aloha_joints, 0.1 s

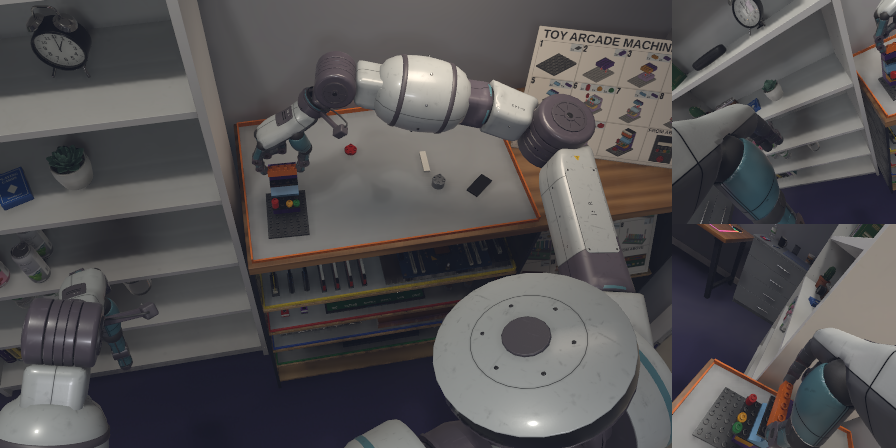R joints 136 30 -85 87 104 -62 -11, 811 53 161, 1 2 -100, 37 93 2, 36, tips 21 20 153, 21 97 154, 9 56 78. L joints 53 91 21 120 91 -90 31, 562 473 274, 0 0 -100, -100 0 0, 119, tips 21 14 152, 30 -130 154, 6 -130 154. Torso joints 270. Camera 28 340 1183, 49 -26 -83, -47 -88 0
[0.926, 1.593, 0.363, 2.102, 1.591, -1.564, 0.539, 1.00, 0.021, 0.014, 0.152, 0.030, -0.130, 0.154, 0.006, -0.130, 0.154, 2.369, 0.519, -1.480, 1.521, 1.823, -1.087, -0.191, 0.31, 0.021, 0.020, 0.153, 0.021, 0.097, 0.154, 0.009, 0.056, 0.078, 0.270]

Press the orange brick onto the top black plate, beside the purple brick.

[0.925, 1.594, 0.363, 2.101, 1.591, -1.563, 0.539, 1.00, 0.021, 0.014, 0.152, 0.030, -0.130, 0.154, 0.006, -0.130, 0.154, 2.369, 0.521, -1.480, 1.521, 1.822, -1.087, -0.193, 0.18, 0.023, 0.050, 0.146, 0.026, 0.065, 0.148, 0.009, 0.056, 0.078, 0.270]
